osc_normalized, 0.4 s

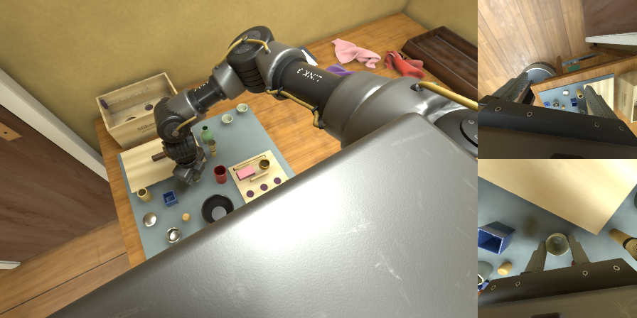R 446 -52 39, 0 0 -100, 59 -81 0, 42. L 411 371 318, 0 0 -100, 84 -54 0, 110. Base. Head -30 62. Camera 106 -32 738, 41 -23 -88, -50 -87 0

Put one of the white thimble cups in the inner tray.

[-0.011, -0.018, 0.141, 0.000, 0.000, 0.000, 0.40, 0.000, 0.000, 0.000, 0.000, 0.000, 0.000, -1.00, 0.000, 0.000, 0.000, 0.000, 0.000]
